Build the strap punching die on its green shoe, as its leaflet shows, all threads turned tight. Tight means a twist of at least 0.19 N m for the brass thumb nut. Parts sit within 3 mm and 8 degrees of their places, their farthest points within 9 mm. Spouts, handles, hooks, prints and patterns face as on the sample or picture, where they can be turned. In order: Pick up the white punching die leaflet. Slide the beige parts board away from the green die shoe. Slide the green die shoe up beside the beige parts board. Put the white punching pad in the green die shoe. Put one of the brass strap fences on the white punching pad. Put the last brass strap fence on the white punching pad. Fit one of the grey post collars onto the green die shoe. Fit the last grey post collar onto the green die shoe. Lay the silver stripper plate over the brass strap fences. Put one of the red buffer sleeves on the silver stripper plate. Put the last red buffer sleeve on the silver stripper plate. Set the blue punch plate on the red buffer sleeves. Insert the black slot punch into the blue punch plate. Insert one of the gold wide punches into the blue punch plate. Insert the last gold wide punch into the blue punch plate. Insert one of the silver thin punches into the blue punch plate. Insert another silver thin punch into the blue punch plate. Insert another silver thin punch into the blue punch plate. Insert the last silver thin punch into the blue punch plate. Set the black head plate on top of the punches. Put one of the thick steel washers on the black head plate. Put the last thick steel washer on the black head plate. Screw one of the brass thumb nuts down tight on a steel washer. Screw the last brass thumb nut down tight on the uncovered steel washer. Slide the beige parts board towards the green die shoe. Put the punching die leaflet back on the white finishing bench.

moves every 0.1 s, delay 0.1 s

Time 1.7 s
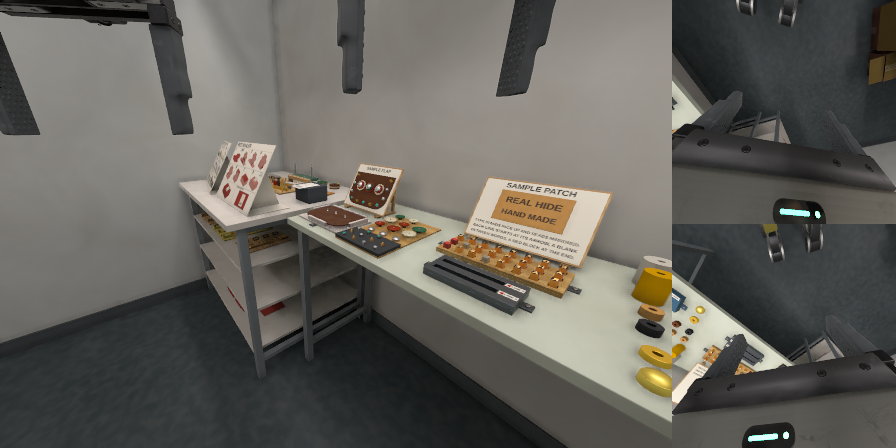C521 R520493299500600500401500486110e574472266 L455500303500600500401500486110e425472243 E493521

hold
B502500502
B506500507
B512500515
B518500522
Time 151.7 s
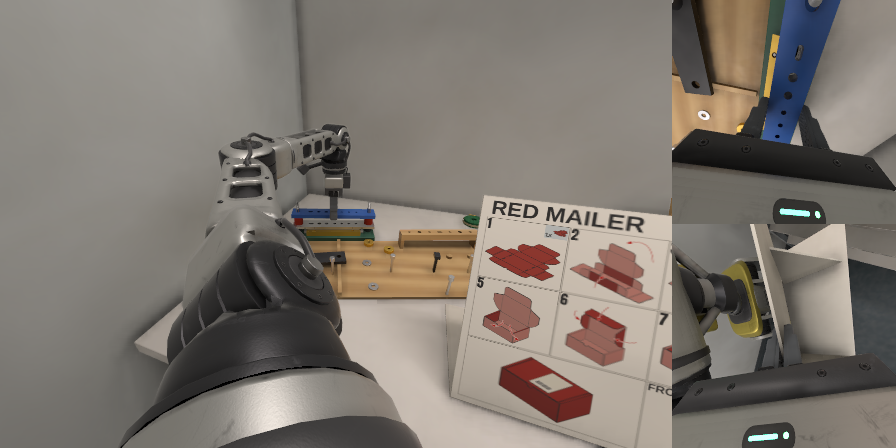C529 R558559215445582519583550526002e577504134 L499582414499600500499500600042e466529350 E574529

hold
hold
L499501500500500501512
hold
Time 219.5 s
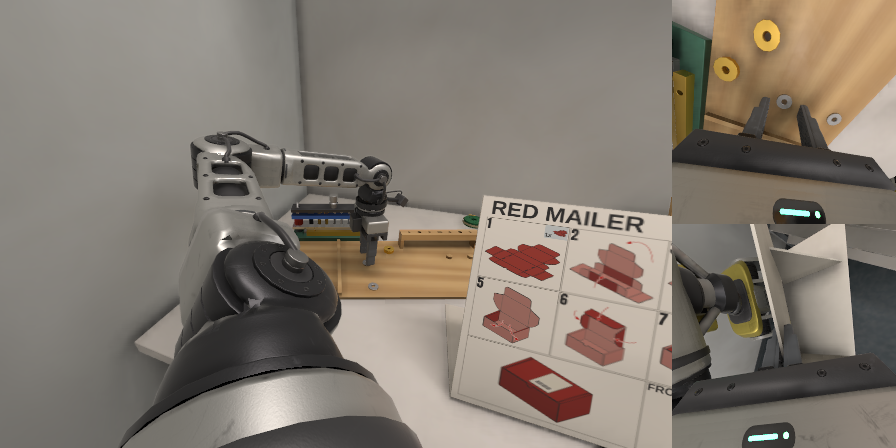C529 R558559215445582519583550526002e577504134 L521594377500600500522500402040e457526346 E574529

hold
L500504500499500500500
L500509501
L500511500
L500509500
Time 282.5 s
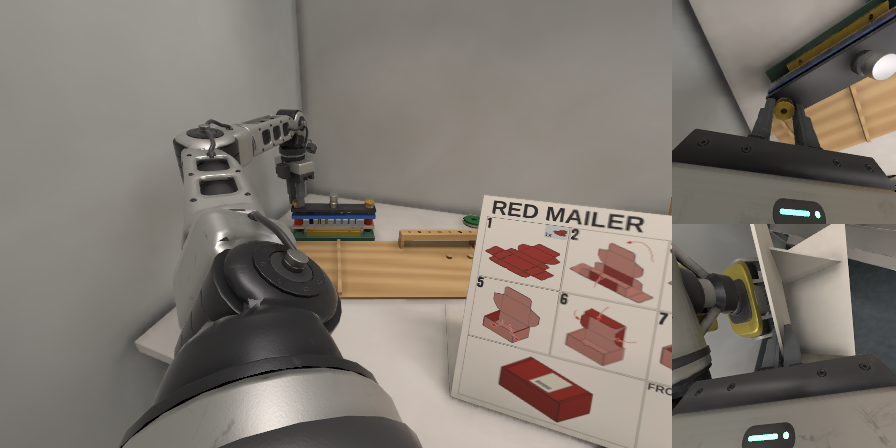C529 R558559215445582519583550526002e577504134 L472573414500600500565500424026e453523344 E574529

L502500501500555500500
L502500500500556500500e500504500
L502500500500556500500
L502500500500556500500
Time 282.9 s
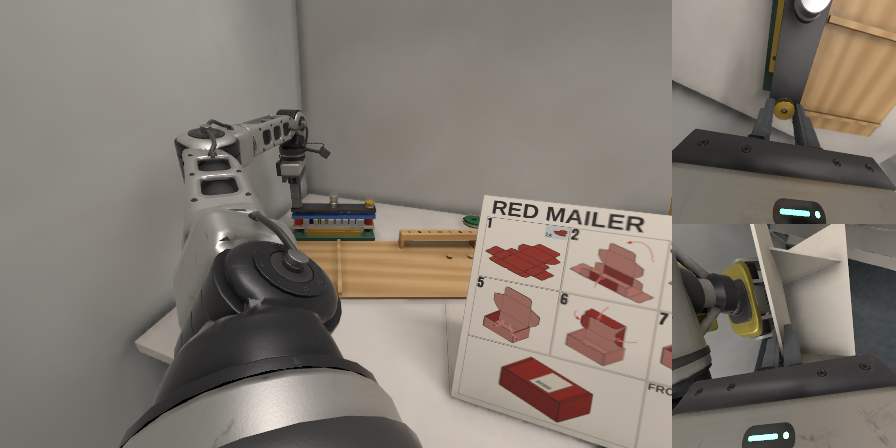C529 R558559215445582519583550526002e577504134 L472573414500600500489500401026e454524344 E574529

L502500500500556500500
L502500500500556500500
L502500500500556500500
L502500500500556500500e500504500
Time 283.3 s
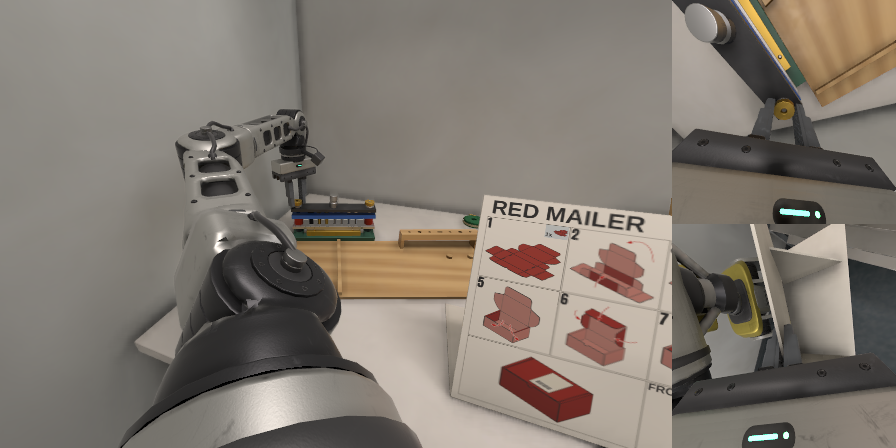C529 R558559215445582519583550526002e577504134 L473573414500600500420500440026e454524344 E574529

L501500500500552500500
L501500500500533500500
hold
hold
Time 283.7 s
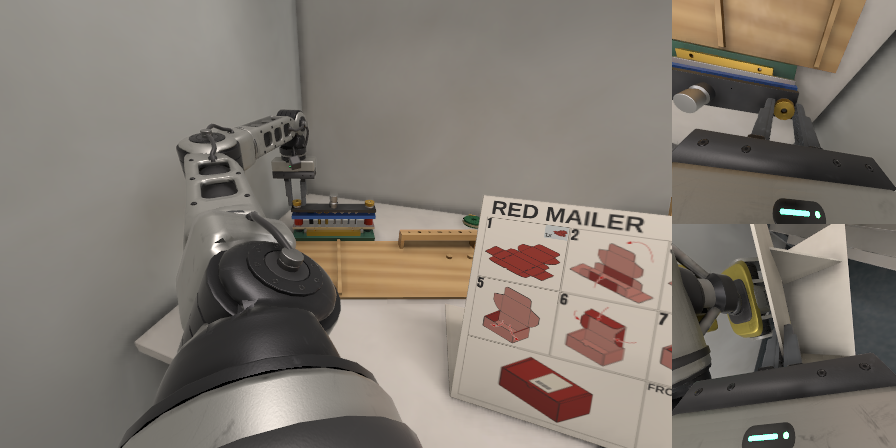C529 R558559215445582519583550526002e577504134 L473574414500600500400500504026e454525345 E574529

hold
L501500500500500500510
hold
hold
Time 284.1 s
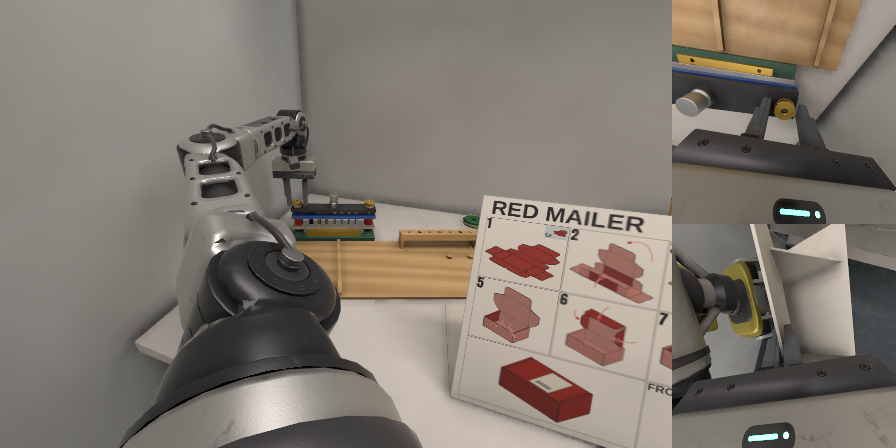C529 R558559215445582519583550526002e577504134 L473574414500600500400500506036e454525345 E574529

hold
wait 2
L500500500500477500500
L500500500500454500500
L500500500500445500500
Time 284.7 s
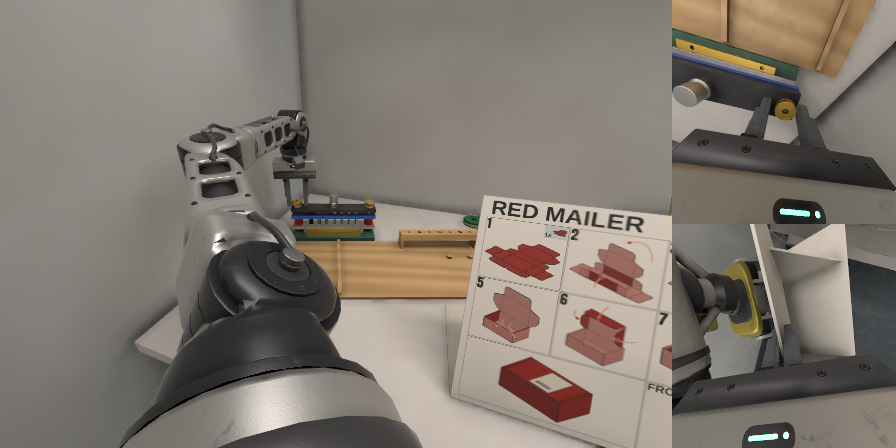C529 R558559215445582519583550526002e577504134 L473574414500600500401500484036e454525345 E574529

L499500500500445500500e499501499
L500500500500445500500
L500500500500445500500
L500500500500444500500
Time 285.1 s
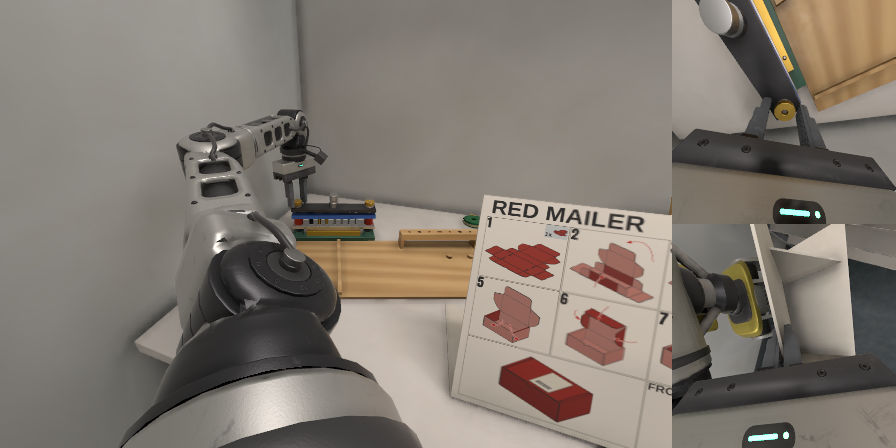C529 R558559215445582519583550526002e577504134 L473573414500600500444500417036e454525345 E574529

L500500500501444500500
L500500500501444500500e497501498
L499500500500445500500
L500500500500445499500
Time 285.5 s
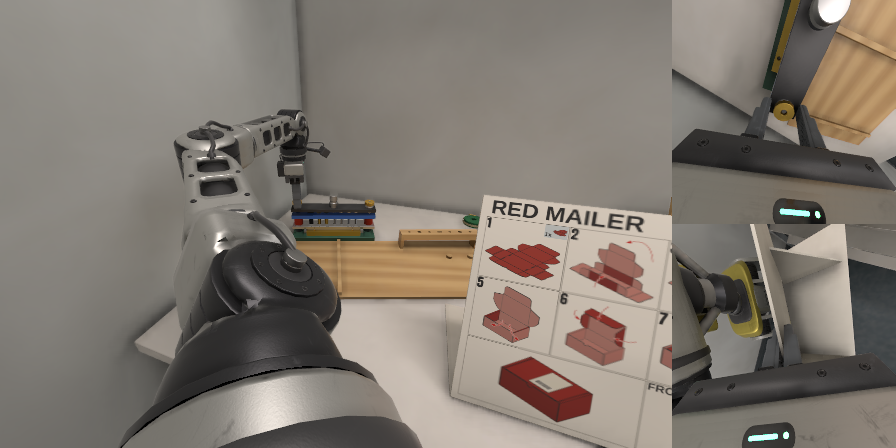C529 R558559215445582519583550526002e577504134 L473573414500600501523501403036e453524344 E574529

L500500500500444500500
L500500500500444500500
L500501500500445500500
L500500500500445500500e500501500
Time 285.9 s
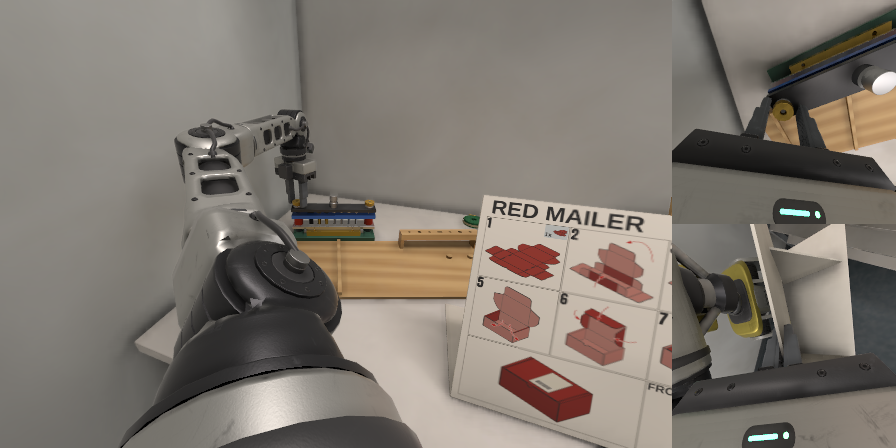C529 R558559215445582519583550526002e577504134 L473573414500600501587500450036e454523344 E574529

L500500500500444500500
L500500500501444499500
L500500500501445500500
L500500500500445500500
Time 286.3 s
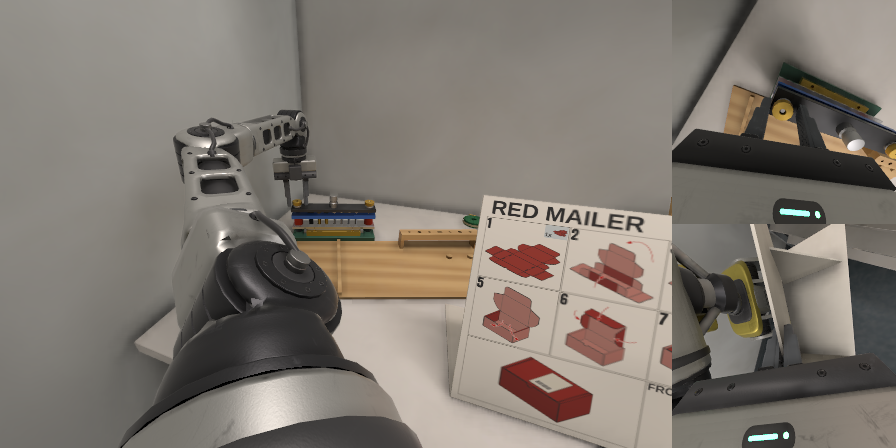C529 R558559215445582519583550526002e577504134 L473574414500600501596500529036e453523344 E574529

L500500501500444499500e501502501
L500500500500444499500
L500500500500445500500
L500500500500445500500
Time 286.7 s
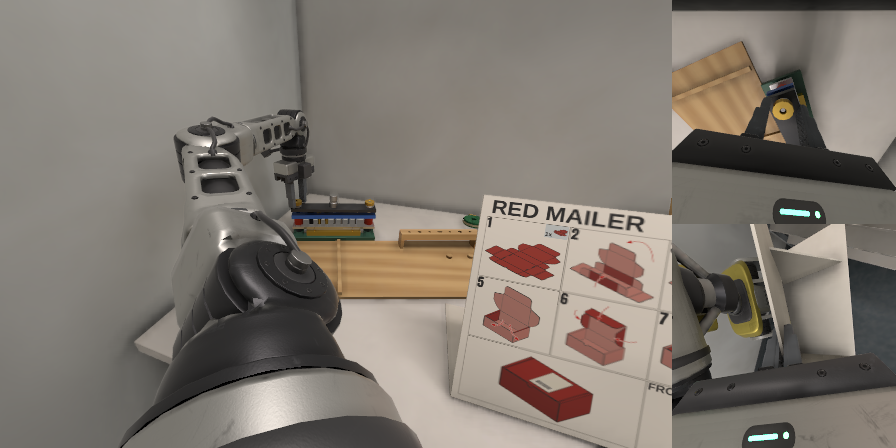C529 R558559215445582519583550526002e577504134 L473573414500600501544499590036e454523344 E574529

L500500500500444500500
L499500500500444500500
L499500500500444500500e500500499
L500500500500445499500
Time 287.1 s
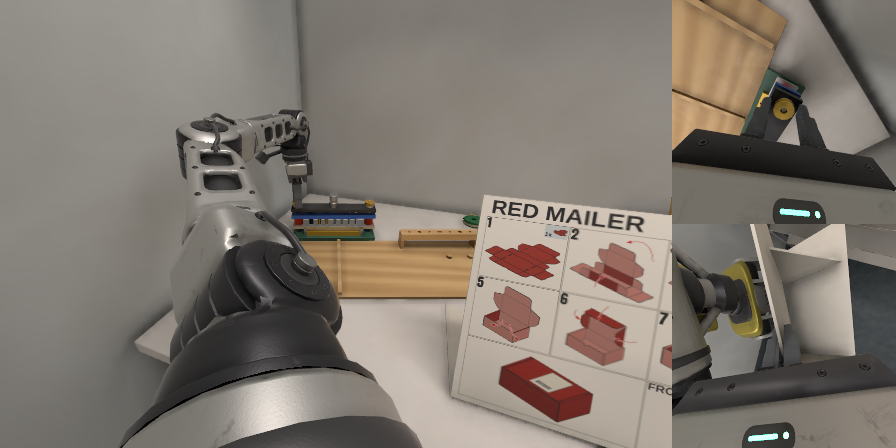C529 R558559215445582519583550526002e577504134 L473573414499600500464499593036e454521344 E574529

L500500500500448499500
L500500500500467500500
L500500500500488500500
L500500500
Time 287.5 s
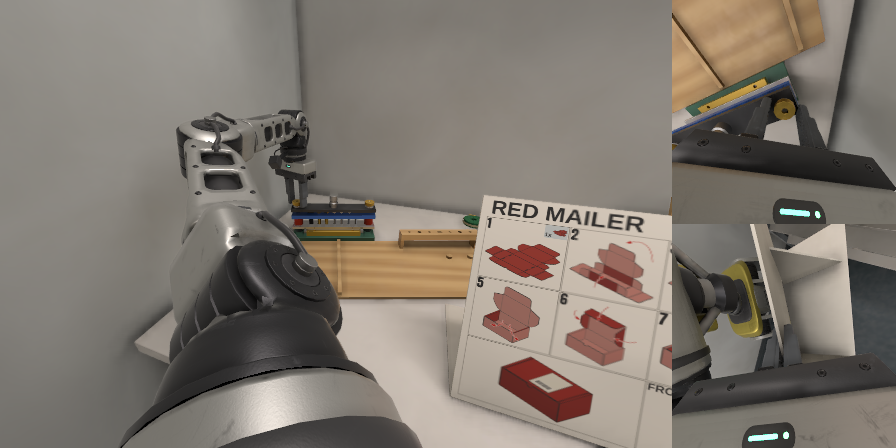C529 R558559215445582519583550526002e577504134 L473574414499600500419499558036e454521344 E574529

L500500500500500500464
hold
hold
hold
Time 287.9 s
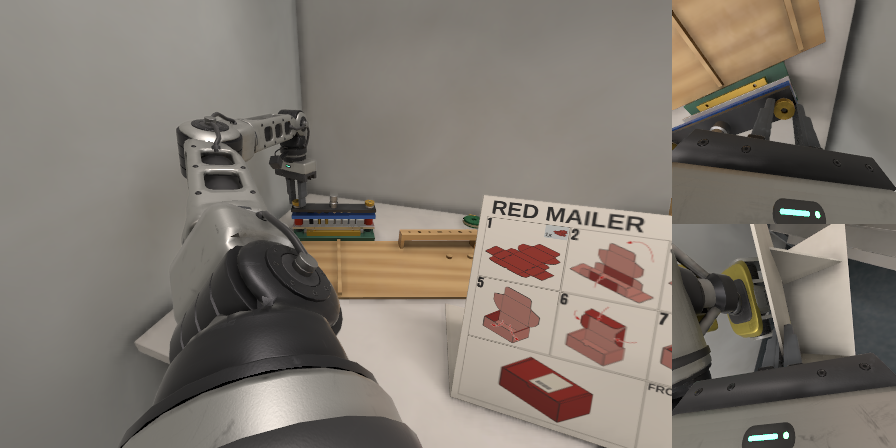C529 R558559215445582519583550526002e577504134 L473574414499600500417499556026e455521344 E574529

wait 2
L500500500500523500500
L500500500500546500500
L500500500500555500500e499504501
L500500500500555500500
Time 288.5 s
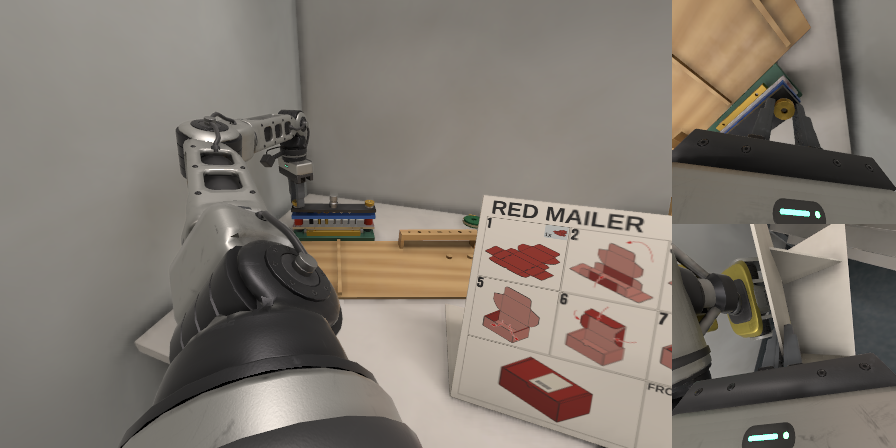C529 R558559215445582519583550526002e577504134 L473574414500600500448499586026e454521344 E574529

L500500500500555500500
L500500500500556501500
L500500501500556501500
L500500501500556501500e500504501
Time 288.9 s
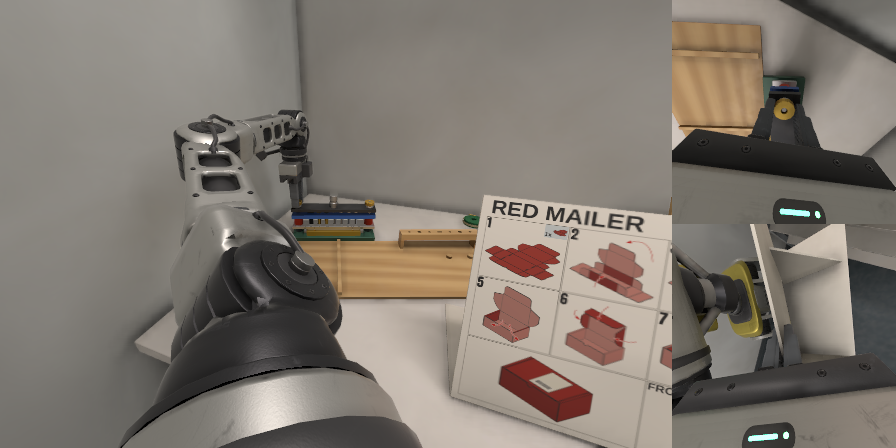C529 R558559215445582519583550526002e577504134 L473573414500600501527499596026e454521344 E574529

L500500501500556500500
L500500501500556500500
L500500502500555501500
L500500502500555501500
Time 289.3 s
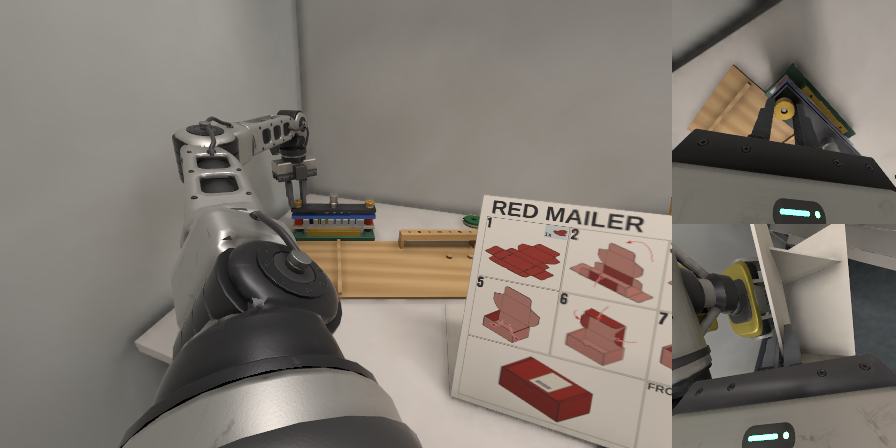C529 R558559215445582519583550526002e577504134 L473574414500600501589500545026e453522344 E574529

L500500502500556501500
L501500502500556500500e501505501
L501500502500556500500
L501500502501556500500
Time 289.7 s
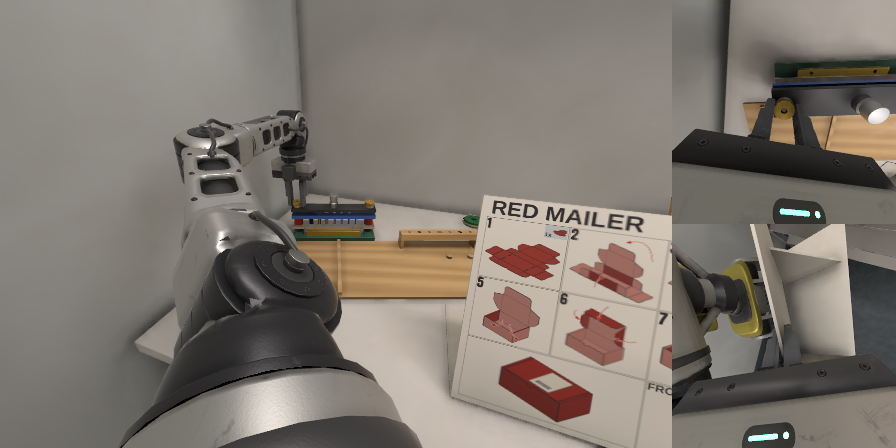C529 R558559215445582519583550526002e577504134 L473574414500600500594500466026e453523344 E574529

L501500502501556500500
L502500502501556500500
L502500501501555500500
L502500501500555500500e501504501
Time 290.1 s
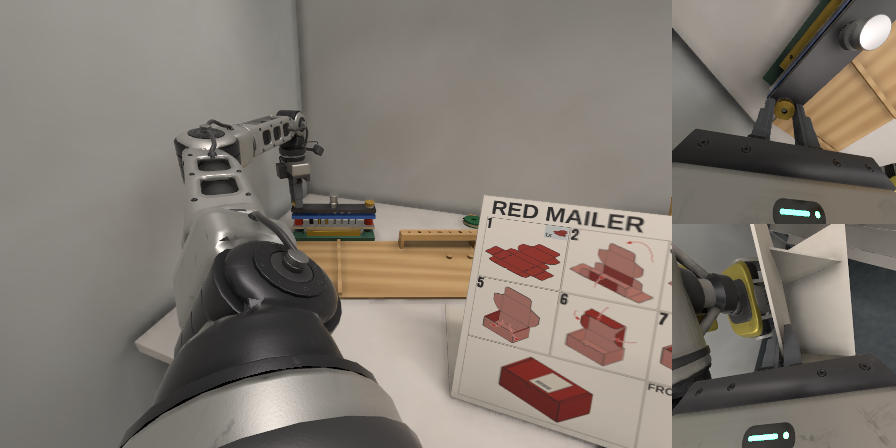C529 R558559215445582519583550526002e577504134 L472574414500600500539500408026e454524344 E574529

L502500501500556500500
L502500501500556500500
L502500500500556500500
L502500500500556500500
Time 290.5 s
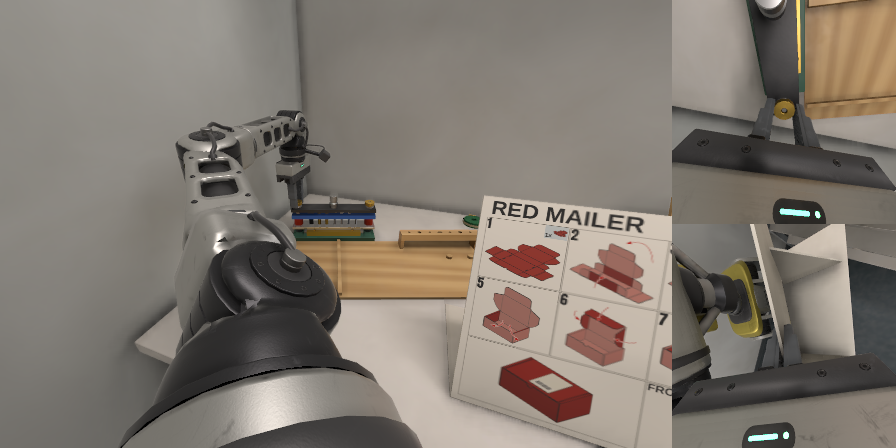C529 R558559215445582519583550526002e577504134 L472574414500600500460500408026e454524345 E574529

L502500500500556500500e500503500
L502500500500556500500
L502500499500556500500
L502500499500553500500
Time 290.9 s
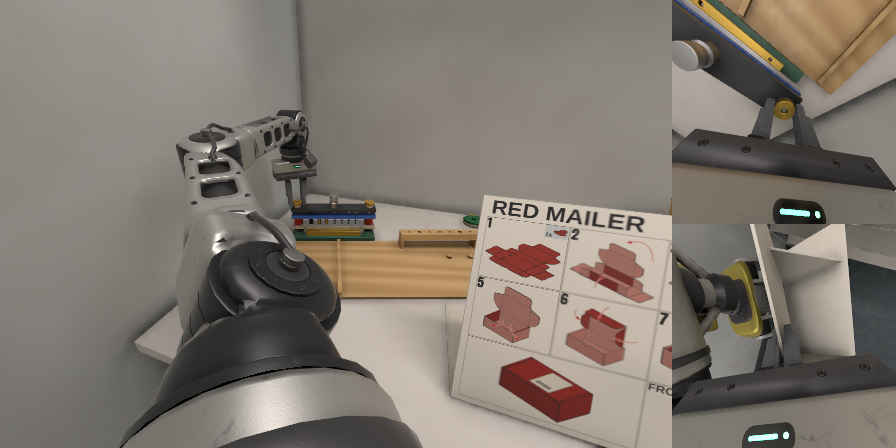C529 R558559215445582519583550526002e577504134 L473574414500600500406500467026e454525345 E574529

L501500499500534500500
hold
hold
hold
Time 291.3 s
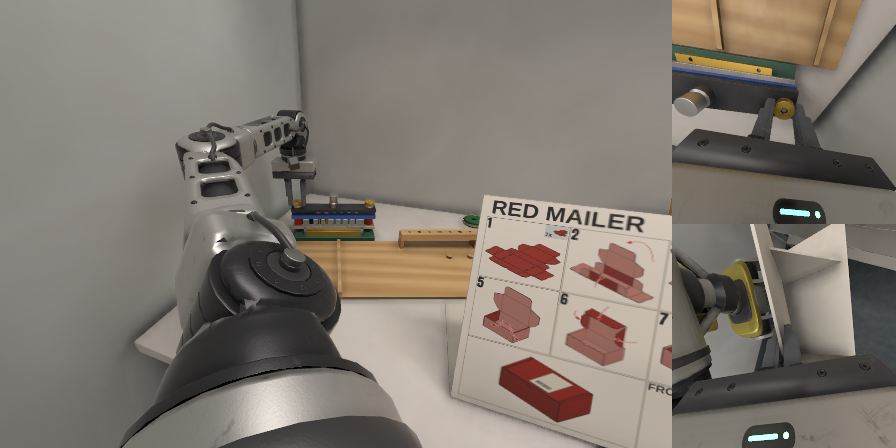C529 R558559215445582519583550526002e577504134 L473574414500600500400500506026e454525344 E574529

L501500499500500500510
hold
hold
hold
hold
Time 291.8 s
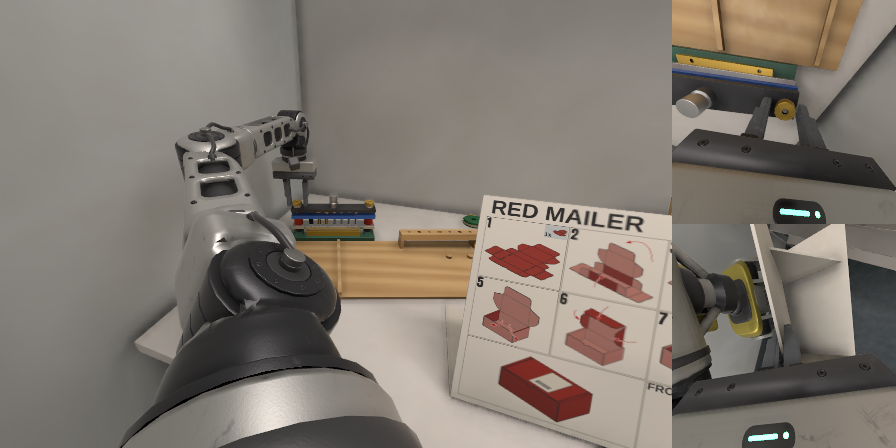C529 R558559215445582519583550526002e577504134 L473574414500600500400500506036e454525344 E574529

hold
L500500500500477500500
L500500500500454500500e501502502
L500500500500445500500
L500500500500444500500
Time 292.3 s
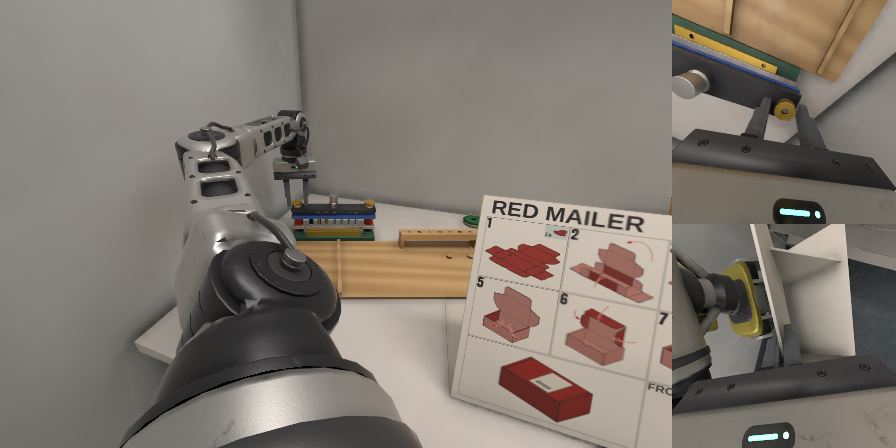C529 R558559215445582519583550526002e577504134 L473574414500600500403500474036e454525345 E574529

L500500500500444499500
L500500500500444499500
L499500500500444500500e500502501
L499500500500444500500
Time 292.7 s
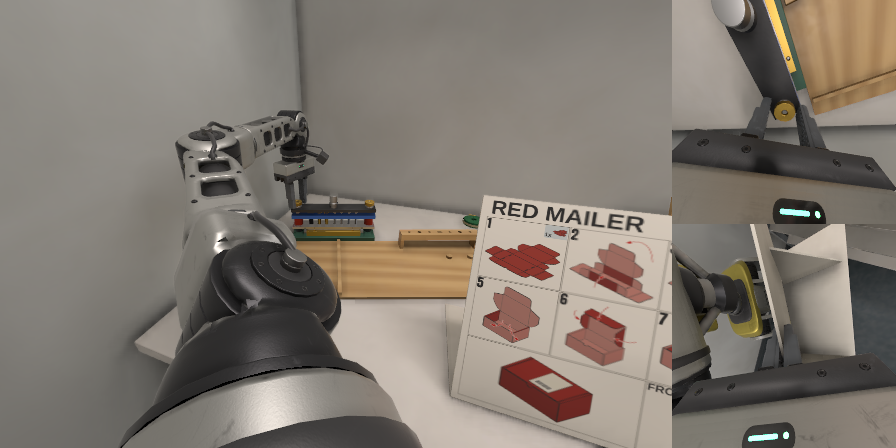C529 R558559215445582519583550526002e577504134 L473574414500600500454500411036e454524344 E574529

L500500500500444500500
L500500500500444500500
L500500500501444500500
L500500500501444500500
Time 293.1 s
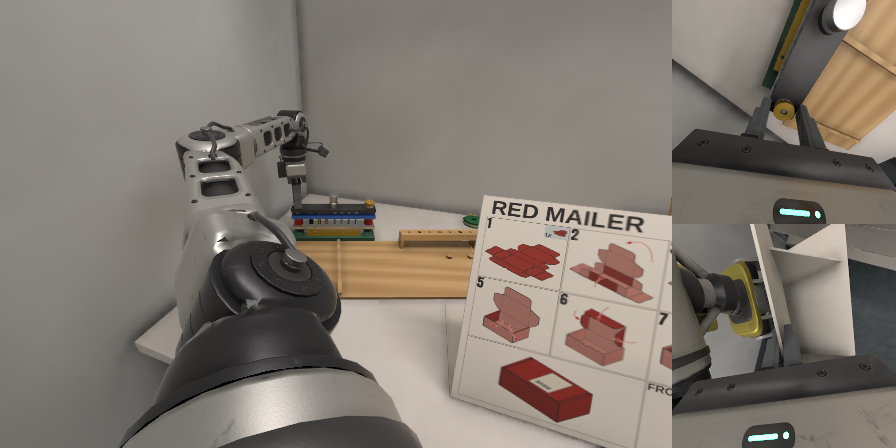C529 R558559215445582519583550526002e577504134 L473574414500600500534500406036e454524344 E574529

L500500500500444500500e500500499
L501500501500444499500
L500500501500444499500
L500500500500444500500
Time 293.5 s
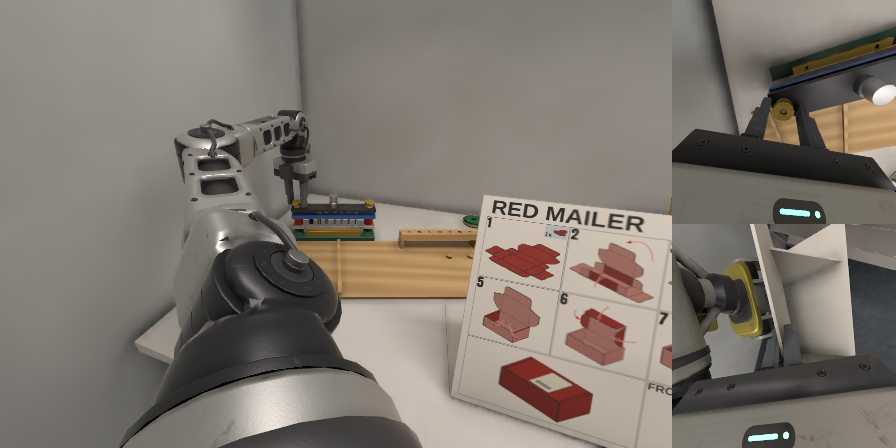C529 R558559215445582519583550526002e577504134 L473574414500600501588501452036e454523344 E574529

L500500500500444500500e500500500
L500500500500444500500
L500500500500444500500
L499500500500444500500
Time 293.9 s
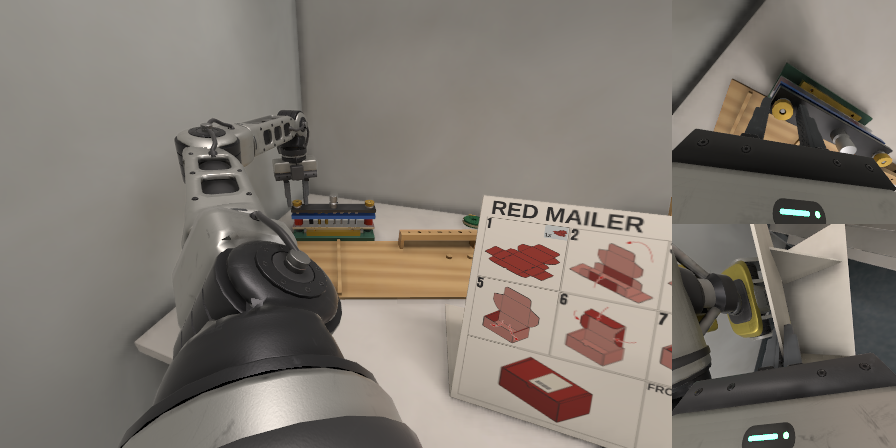C529 R558559215445582519583550526002e577504134 L473574414500600501591500541036e454523344 E574529

L499500500500444500500e500500499
L500500500500444500500
L501500500500445500500
L500500500500444500500
